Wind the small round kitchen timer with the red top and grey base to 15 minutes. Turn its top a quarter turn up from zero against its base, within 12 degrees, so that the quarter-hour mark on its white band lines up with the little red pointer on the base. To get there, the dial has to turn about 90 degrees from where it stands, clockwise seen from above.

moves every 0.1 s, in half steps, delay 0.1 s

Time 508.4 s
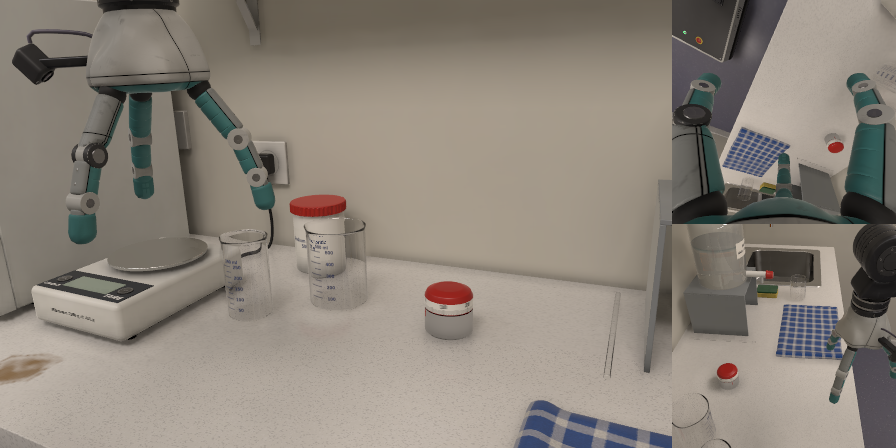C516 R462526363500600500548500588142t500418647i571541647m429541647e454465339

hold
R506500504504502498500t500504500i497498500m503498500
R518500512511502495500t500507500i494497500m506497500
R532498519519504494500t500510500i491495500m509495500
R542494525525506491500t500510500i491495500m509495500
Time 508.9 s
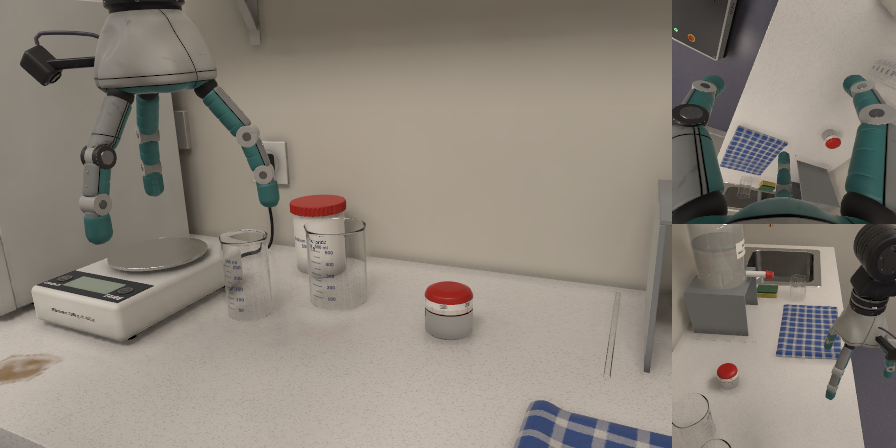C516 R465526365502600507549492587134t500425647i565538647m435538647e456465338

R548490529530506489500t500509500i492495500m508495500
R551484532534506487500t500501501i496497501m504497501
R553478531536506487500t500510502i484491502m516491502
R551474532535506485500t500496499i499500499m501500499
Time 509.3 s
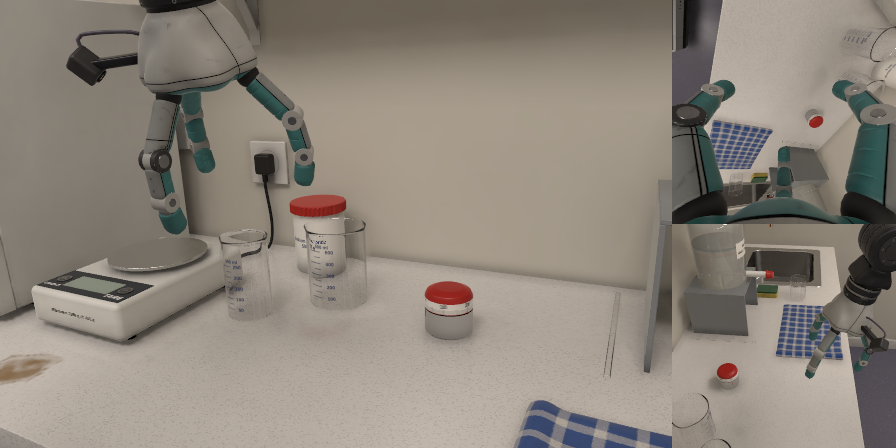C516 R476523373511595530551469580115t500432648i556532648m444532648e460465332

R552468534535506485500t500500499
R555462535537506484500t500498499i502501499m498501499
R558458538537506484500t500502499i504502499m496502499
R564454542534508483500i502501500m498501500
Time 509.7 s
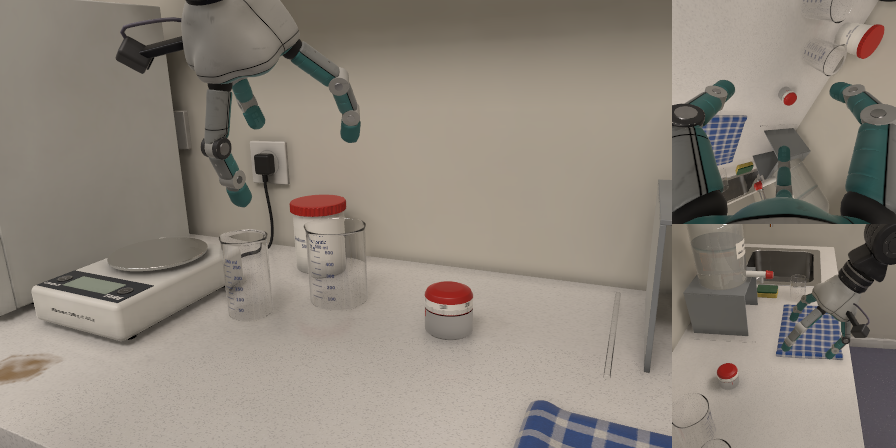C516 R488516381523582552550444566113t500433647i555532647m445532647e464465327

R573456547530508485500
R578462553525508487500
R584474557516508493500
R587486560509508496500
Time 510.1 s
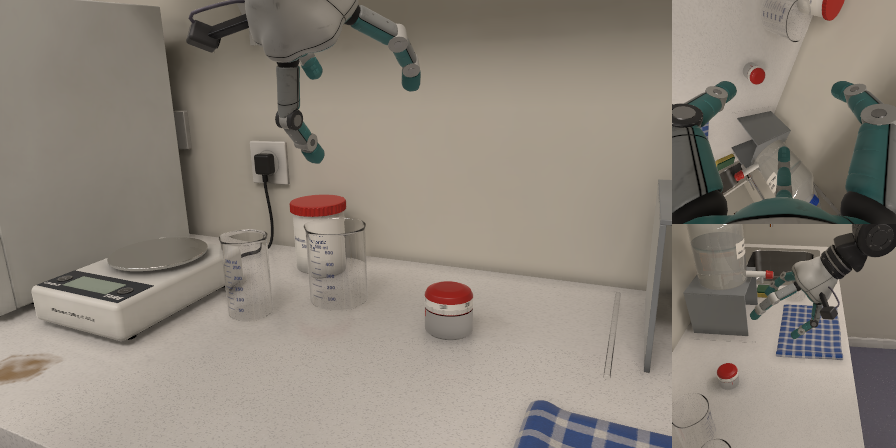C516 R505508393533570564548429552116t500434646i557533647m443533647e474465331

R585494559504506498500
R577498551500506500500
R559500540500504500500
R542498527500504500500
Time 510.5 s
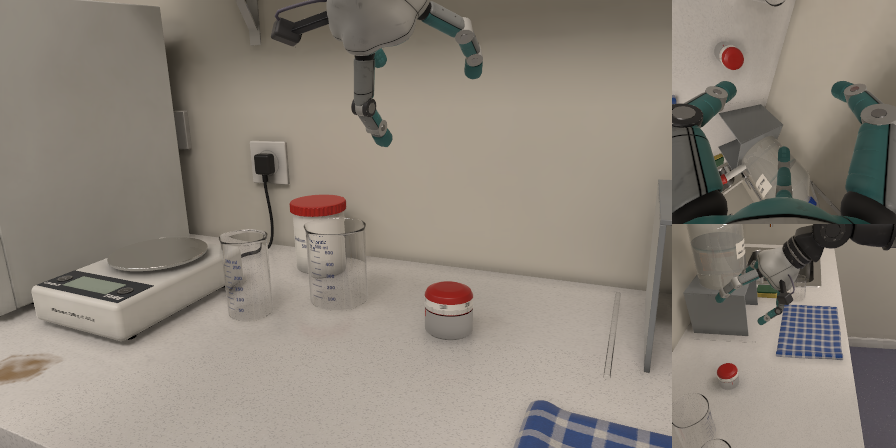C516 R521507404536569563550429549116t500434646i557533647m443533647e487465343

R524498516
R510498507
hold
hold
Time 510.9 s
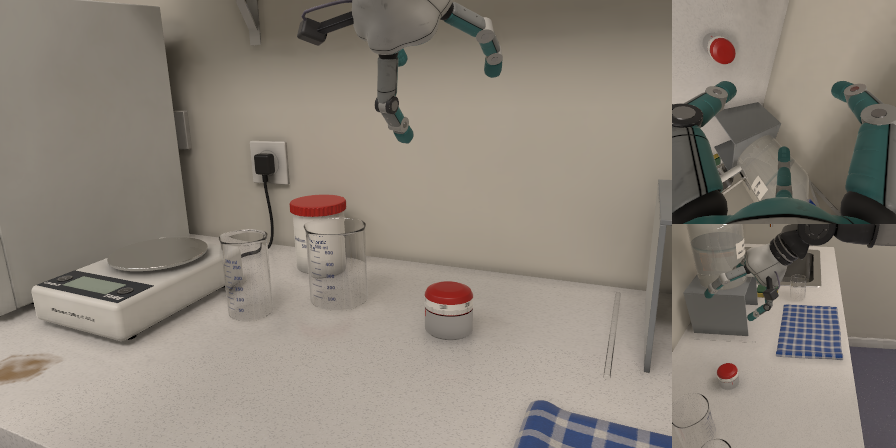C516 R524507406536569563550429549116t500434646i557533647m443533647e490465346

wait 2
R500502500
R500512500e500512500
R500524500e500526500
R500536500e499538498
R500544500e501542502
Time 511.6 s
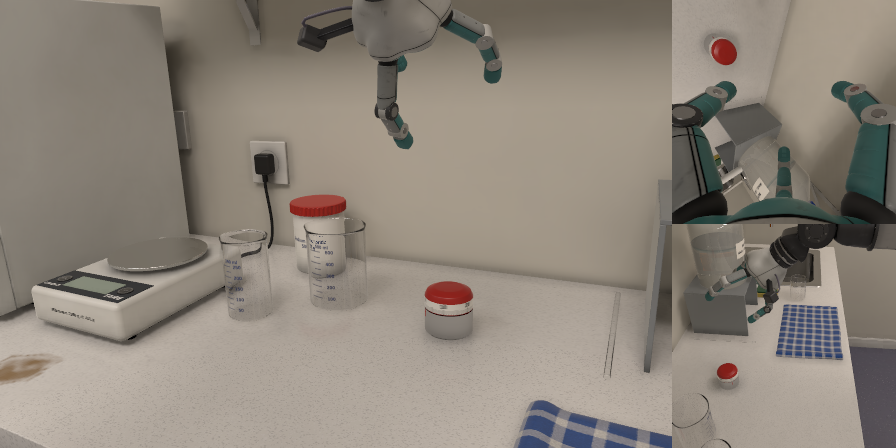C516 R524511406536569563550429549116t500434646i557533647m443533647e490469346

R499554498e502546504
R499556498e502546505
R500554500e502546504
R500554500e502544504
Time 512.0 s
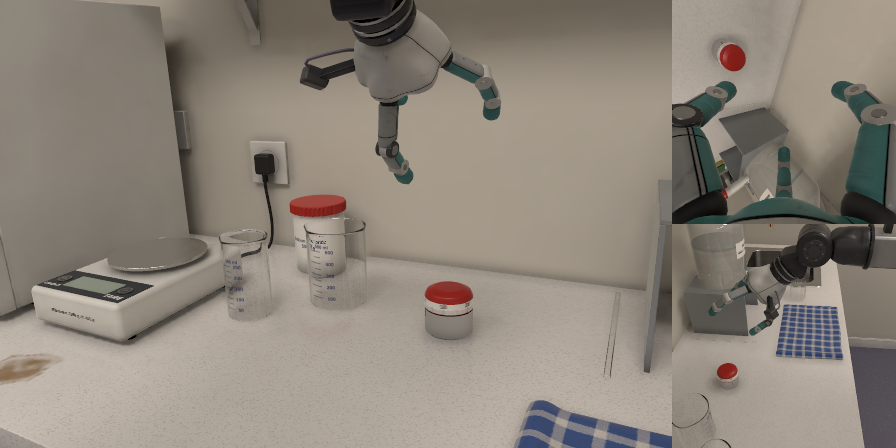C516 R524521406536570562551430550116t500434646i557533647m443533647e490479346

R500552500e501544502
R500550500e500544500
R500552500e501544502
R499552498e500544500
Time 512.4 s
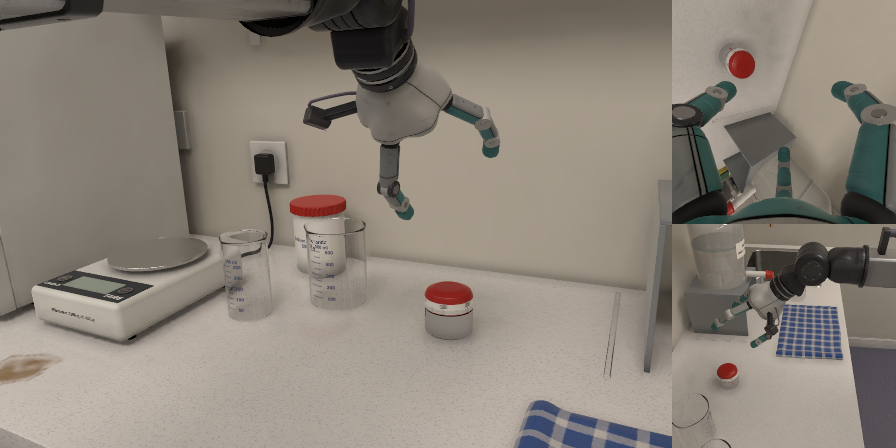C516 R524530406536570562551430550116t500434646i557533647m443533647e490487346

R499552498e501544502
R500550500e500544500
R500552500e501544502
R500552500e501544502
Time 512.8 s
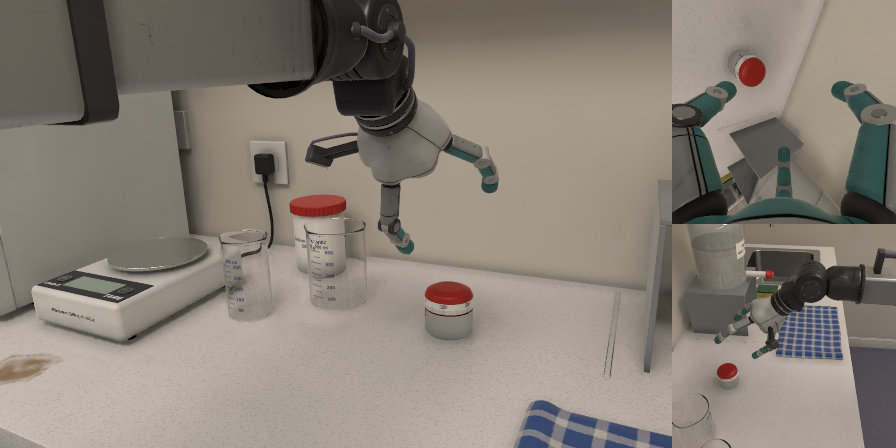C516 R524541406536570562551430550116t500434646i557533647m443533647e490499346

R500552500e501544502
R500550500e500544500
R500544500e498544496
R499532498e498538495
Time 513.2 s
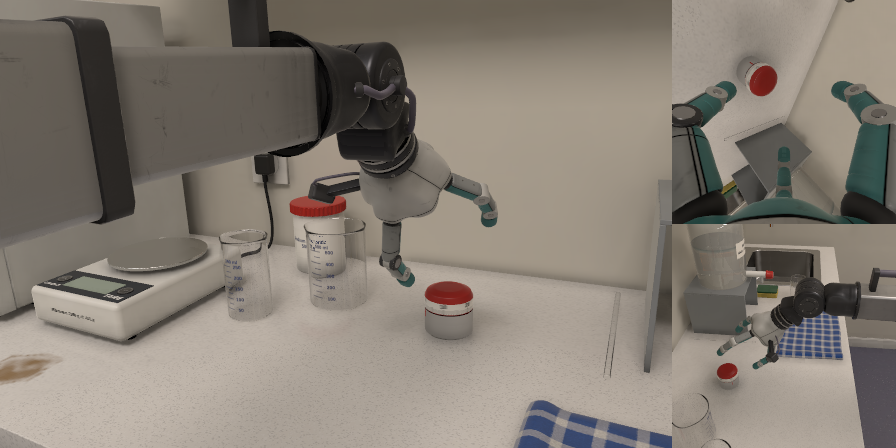C516 R524550406536570562551430550116t500434646i557533647m443533647e490507346

R499518498e498522496
R500504500
hold
hold
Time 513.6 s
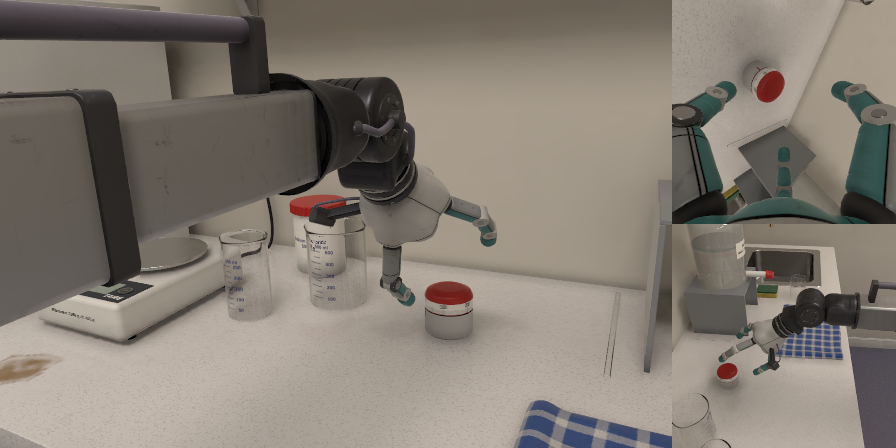C516 R524554406536569563550429549116t500434646i557533647m443533647e490512346

hold
R508512508491500504500t500502501
R514526518482500510500t500506501i496498500m503498500
R520540526476500515500t500505500m504498500
R521544528470500517500
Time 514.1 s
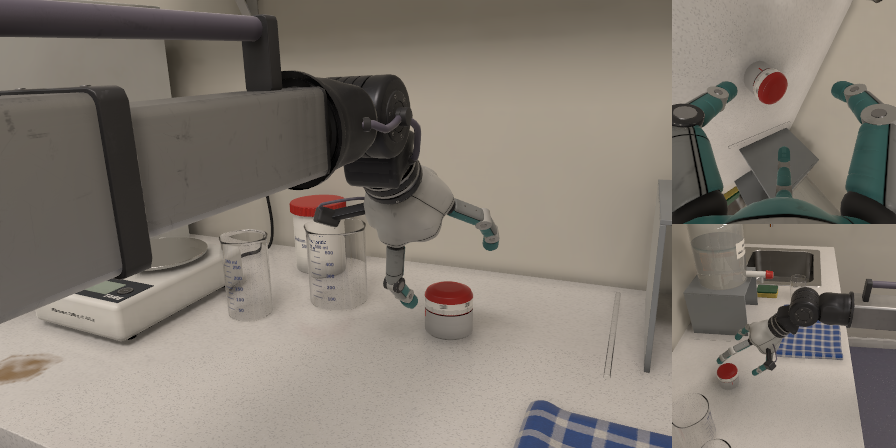C516 R525557408534573559552433553114t500436647i557533647m443533647e493512350

R521544528467500519500i496498500m504498500
R520540526465500520500t500501500i496498500m504498500
R517536523467500519500i496498500m504498500
R515530520467498519500t500503500i496497500m504497500
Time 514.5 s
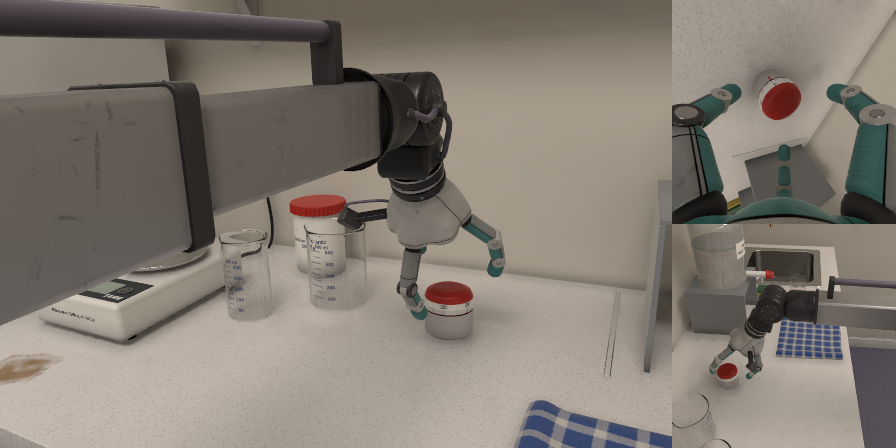C516 R530567413522590538560457567103t500440647i551530647m449530647e506512371

R512526519467498519500t500503500i496497500m504497500
R511520515467500519500t500504500i496497500m504497500
R507514510469500518500t500503500i496498500m504498500
R505508507472500516500t500503500i496498500m504498500
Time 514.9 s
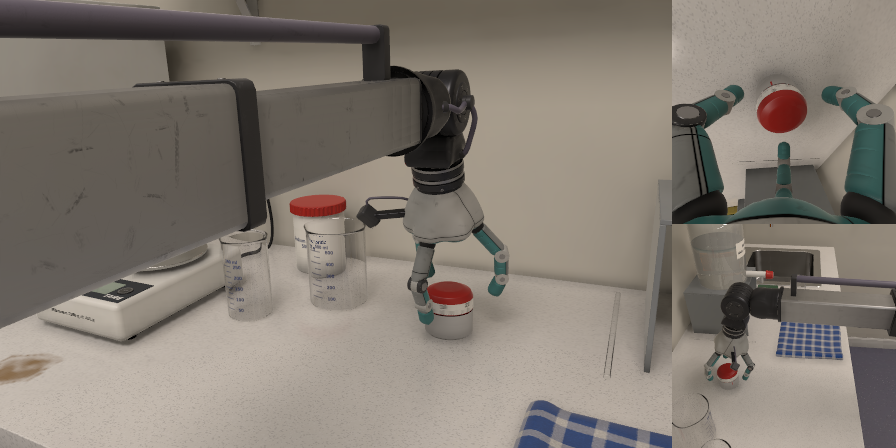C516 R532573416509598515564483575094t500443647i547527647m453527647e516512387

R504504505480500513500t500503500i496498500m504498500
R502502504484500509500t500503500i496497500m504498500
R501500502492500506500t500503500i496497500m504497500
R500498500t500504500i496497500m504497500
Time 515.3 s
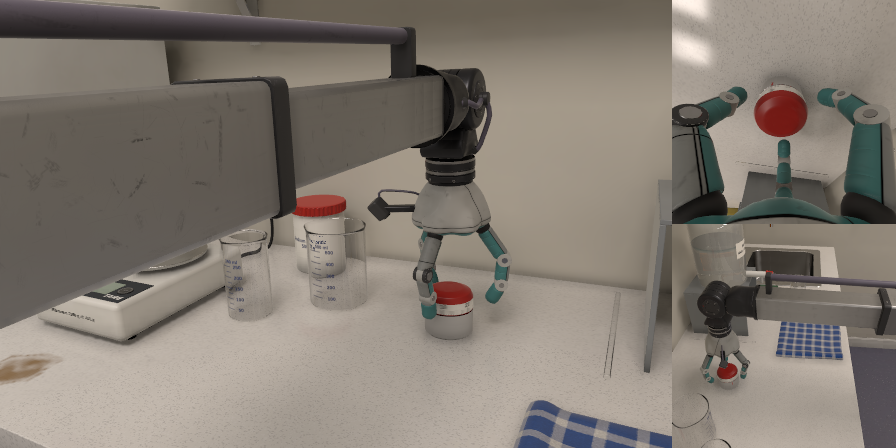C516 R532574417501600501565499576085t500447647i542524647m457525647e520512395

Rt500505500i496498500m504497500
Rt500505500i495498500m504498500
Rt500505500i495498500m505498500
Rt500505500i496498500m505498500
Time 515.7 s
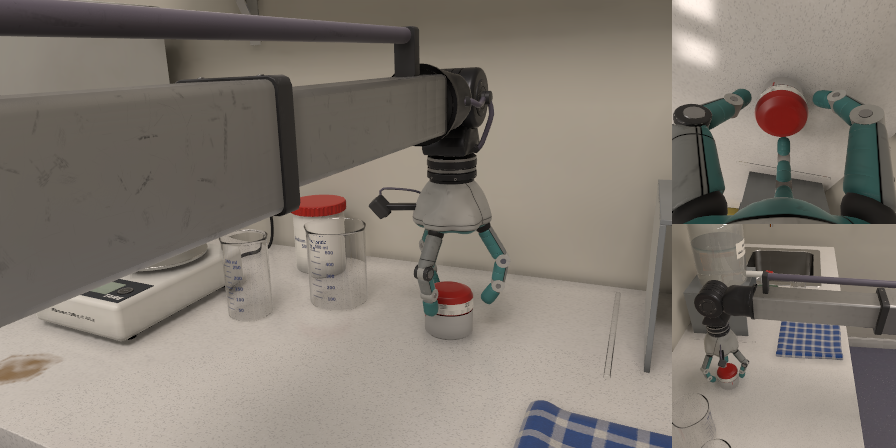C516 R532574417500600500565500576074t500452647i538522647m462522647e521512395

Rt500505500i496497500m505497500
Rt500505500i496497500m505497500
Rt500505500i495497500m505497500
Rt500505500i495497500m505497500
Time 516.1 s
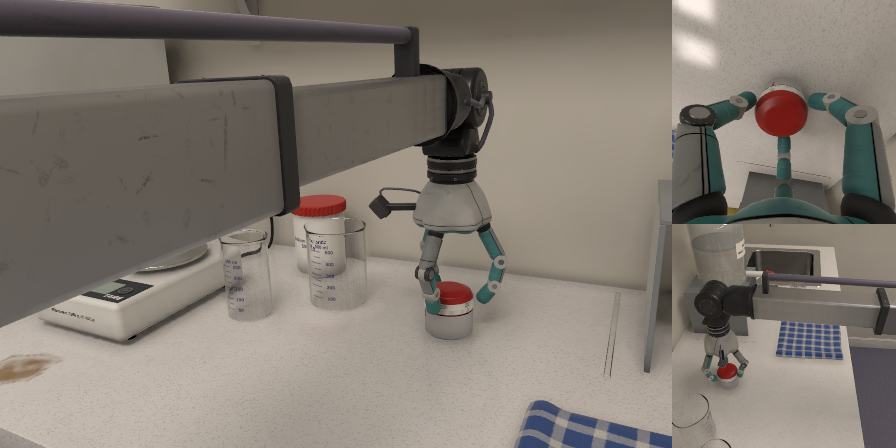C516 R532574417500600500565500576063t500458647i533519647m467519647e521512395

Rt500499500i495497500m505497500
Rt500499500i500500499m505497500
Rt500508498i490494497m509495497
Rt500517496i481489493m518490493
Rt500523493i473485488m525486487
Rm524486488
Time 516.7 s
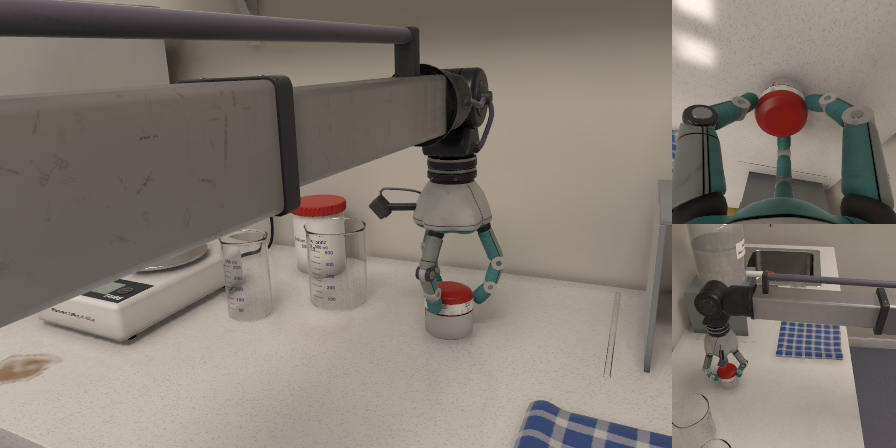C516 R532574417500600500565500576056t500460646i530517647m472516647e521512395

Rt500521494
hold
R500500500
R500504500
R500506500
hold
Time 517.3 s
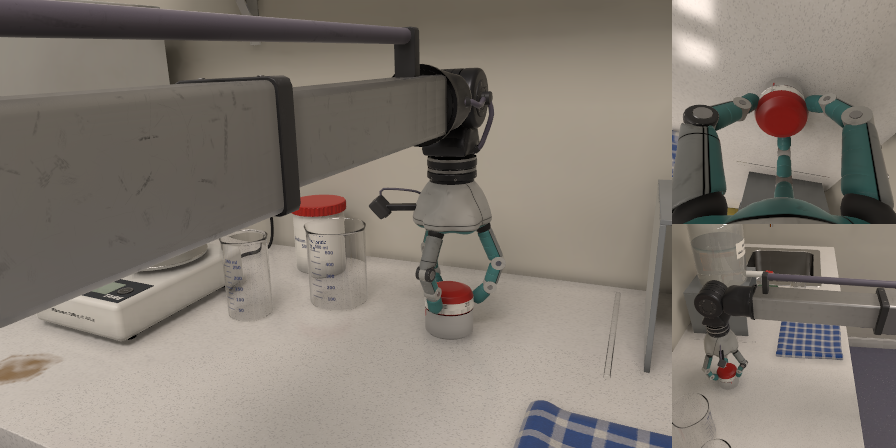C516 R532574417500600501565500576055t500461646i530518646m472516646e521513395

R500504500
hold
hold
R500502500500520500500
R501502497500542500500
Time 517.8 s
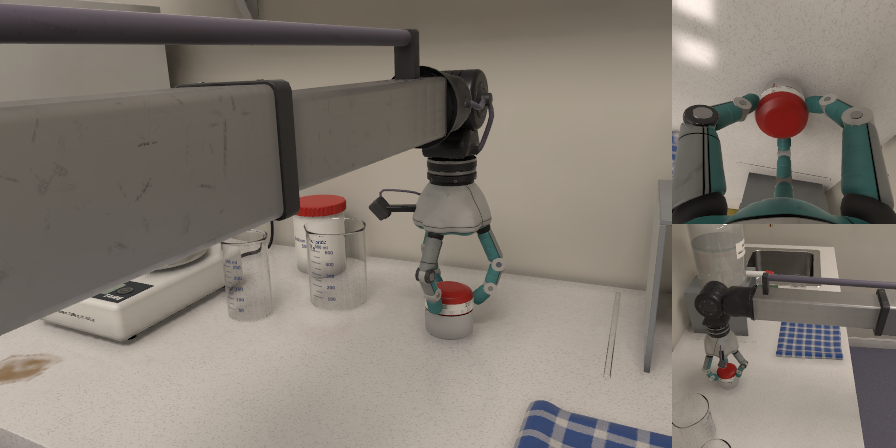C516 R532574417500600501566500575055t500461646i529518646m472517646e521513395

R501502497500564500500
R501502497500578500500
R501502497500584500500
R500502496500586500500
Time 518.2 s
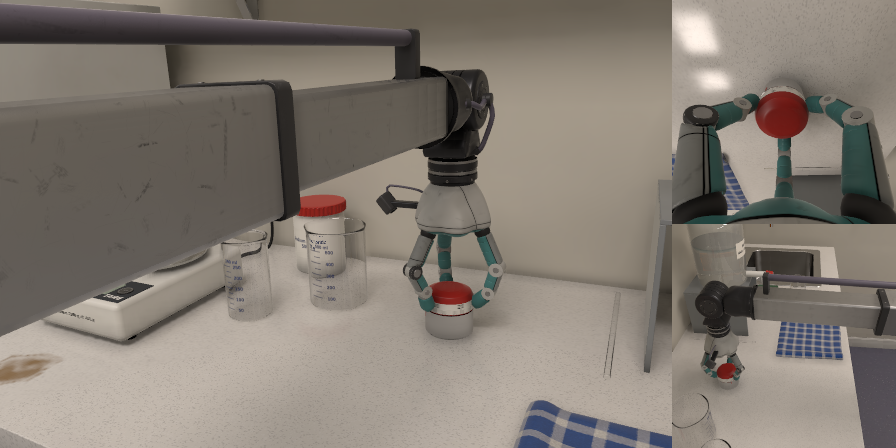C516 R532574417500600501590500543055t500461646i529518646m472517646e521513395

R500502496500586500500
R498502496498586501500
R498502496497586499500
R499502498499582498500
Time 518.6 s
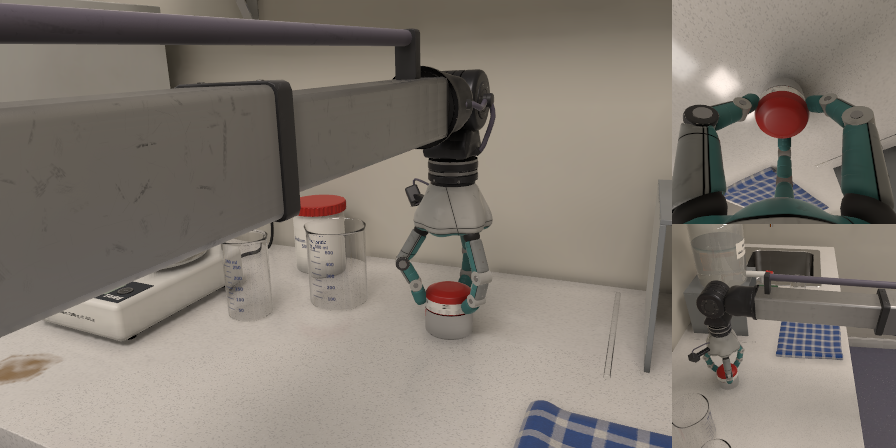C516 R532574416500600500597501476055t500461646i530518646m472517646e521513394

R499502498500572500500
R499502498500556500500
R499502498498532501500
hold
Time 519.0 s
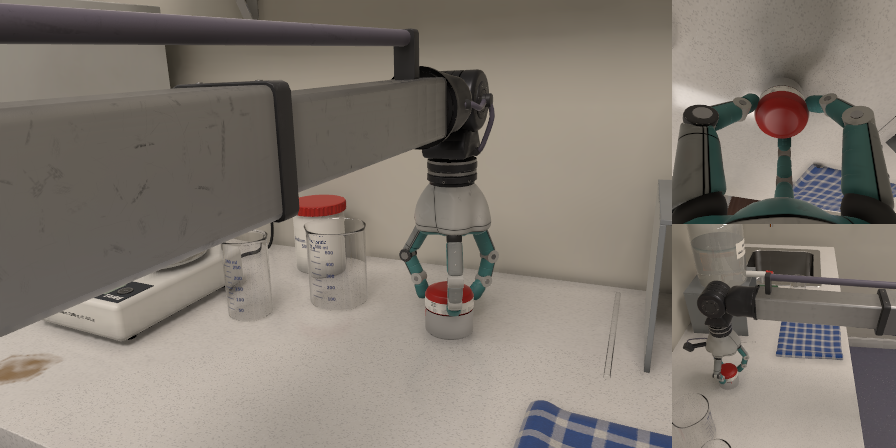C516 R532574416500600501578501437055t500461646i530518646m472517645e520513394

hold
R501502502500500500500
hold
Ri475485490m523487491
hold
Rt500517496i479487492m520489493
R500502500t500507499i491494498m509495498
R501502497499500498500t500499500i500500501m500499500
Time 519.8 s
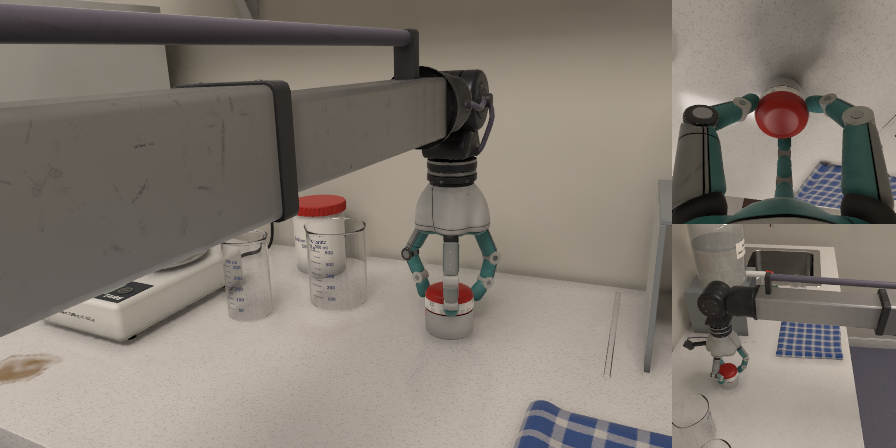C516 R532574416500600501574501433055t500461646i530518646m472517646e521513394

R501502497501500497500i500501500m499500500
R500502500505500496500i500501500
R499498498510500493500t500500499m499500500
R498496496514500492500t500499500i502501500m499501500
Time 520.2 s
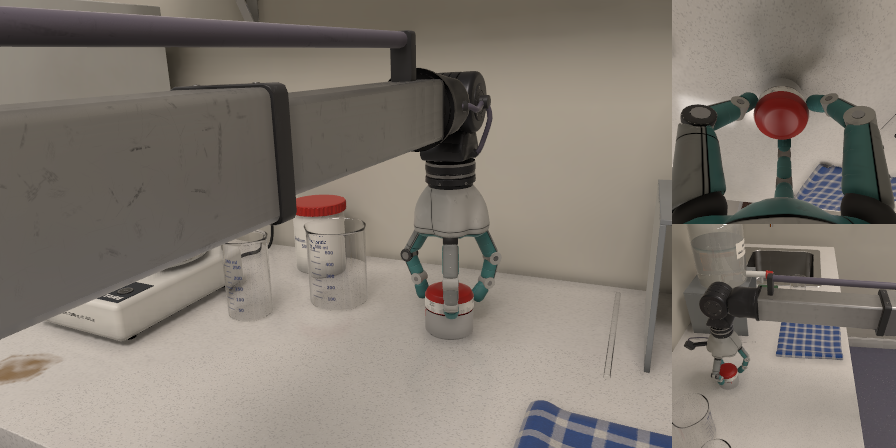C516 R532574416503600504574501433059t500458646i532519646m470518646e519513391

R497494493519500489500t500494500i507503500m493504500
R493490490526500484500t500490500i512506499m488507500
R489484485529500481500t500488500i512506500m486508500
R487478480531500480500t500488500i511506500m487507500
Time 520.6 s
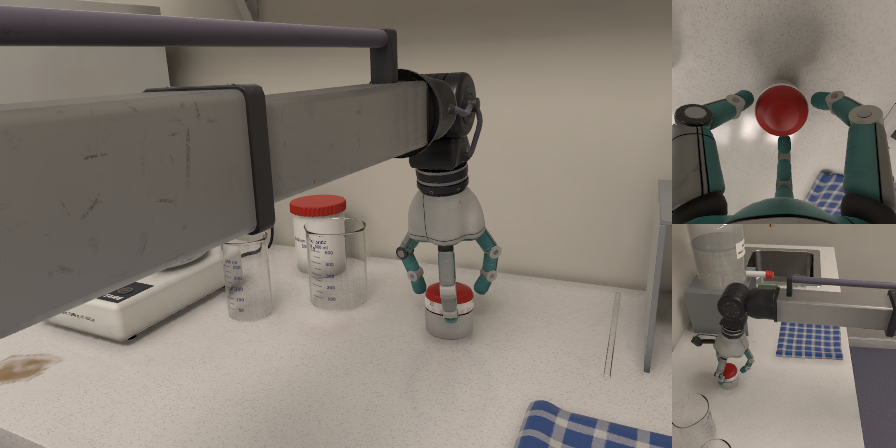C516 R531573414511598519575504434075t500451646i539523646m463522646e514513383

R483474470533500481500t500489501i510506501m488506501
R477468462533500481500t500489500i510506500m489506500
R472464456532500479500t500489500i510506500m489506500
R469462450531500480500t500488500i510506500m490506500
